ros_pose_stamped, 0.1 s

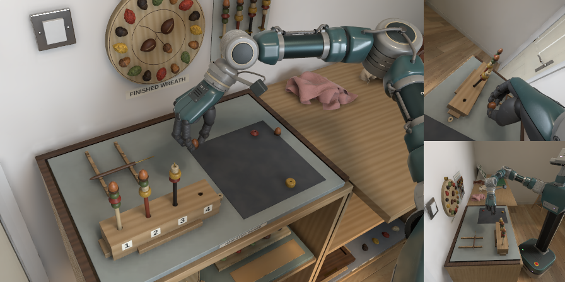R 557 -152 179, 0 0 -100, 49 87 0, 11, tips 15 34 124, 24 59 126, 6 60 125, -10 43 55, -22 42 51. Base. Camera 224 427 785, 33 -66 -67, -87 -49 5
pose: {position: {x: 0.5570, y: -0.1519, z: 0.1792}, orientation: {x: -0.253, y: -0.967, z: 0.001, w: 0.000}}
gripper: {position: 0.0106}
thumb: {thumb_x: 0.0154, thumb_y: 0.0339, thumb_z: 0.1244}
index: {index_x: 0.0238, index_y: 0.0588, index_z: 0.1257}
middle: {middle_x: 0.0058, middle_y: 0.0600, middle_z: 0.1250}
ring: {ring_x: -0.0104, ring_y: 0.0433, ring_z: 0.0554}
little: {little_x: -0.0221, little_y: 0.0420, little_z: 0.0506}
base: {forward: 0.0000, left: 0.0000, turn_left: 0.000}

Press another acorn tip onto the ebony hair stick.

pose: {position: {x: 0.5564, y: -0.1178, z: 0.2216}, orientation: {x: -0.253, y: -0.968, z: 0.001, w: 0.001}}
gripper: {position: 0.0000}
thumb: {thumb_x: 0.0164, thumb_y: 0.0439, thumb_z: 0.1214}
index: {index_x: 0.0228, index_y: 0.0528, index_z: 0.1236}
middle: {middle_x: 0.0057, middle_y: 0.0563, middle_z: 0.1234}
ring: {ring_x: -0.0106, ring_y: 0.0436, ring_z: 0.0552}
little: {little_x: -0.0217, little_y: 0.0419, little_z: 0.0506}
base: {forward: 0.0000, left: -0.0002, turn_left: 0.000}
